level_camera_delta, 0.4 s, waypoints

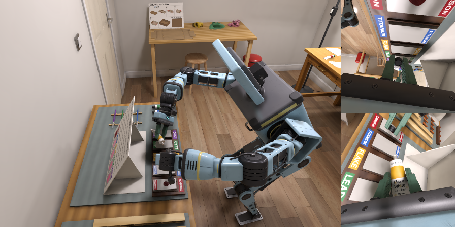R -66 837 844, -21 65 -73, -65 -65 -39, 34. L -20 857 713, -1 75 67, -100 -6 5, 17. Base. Camera 972, -1 63 78, 100 1 0

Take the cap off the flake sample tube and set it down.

R508505491520478551499 L525517463467557534498
